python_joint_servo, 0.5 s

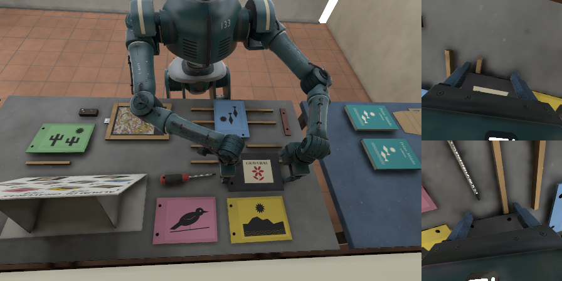R joints 74 4 -74 61 76 -97 -27, 517 9 883, -12 4 -99, -98 14 13, 90. L joints 73 33 -70 67 76 -101 -66, 550 245 886, -13 1 -99, 98 -13 -13, 90. Torso joints 375. Base. Camera 799 -143 1583, -50 15 -85, 18 98 7
right.servo_j([1.294, 0.067, -1.285, 1.060, 1.326, -1.695, -0.478])
right.gripper.move(0.090)
left.servo_j([1.276, 0.574, -1.227, 1.172, 1.332, -1.756, -1.150])
left.gripper.move(0.090)
torso.move(0.375)
base.move(0.000, 0.000, 0.000)

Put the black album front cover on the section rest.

right.servo_j([1.295, 0.032, -1.288, 1.020, 1.317, -1.684, -0.482])
left.servo_j([1.270, 0.559, -1.227, 1.180, 1.327, -1.750, -1.128])
